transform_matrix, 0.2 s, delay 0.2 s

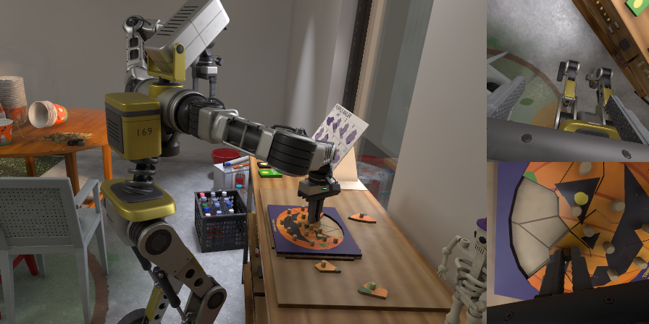R 320 -400 44, 1 0 -100, -99 13 -1, 11. L 287 184 310, 0 0 -100, 0 -100 0, 110. Base. Camera -435 -988 549, 59 73 -34, 79 -61 6
right matrix: -0.128 -0.992 0.005 0.320 -0.992 0.128 0.001 -0.400 -0.001 -0.005 -1.000 0.044; gripper: 0.011
left matrix: 1.000 -0.001 -0.001 0.287 -0.001 -1.000 -0.001 0.184 -0.001 0.001 -1.000 0.310; gripper: 0.110
base: 0.000 0.000 0.000

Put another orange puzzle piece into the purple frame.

right gripper: 0.026
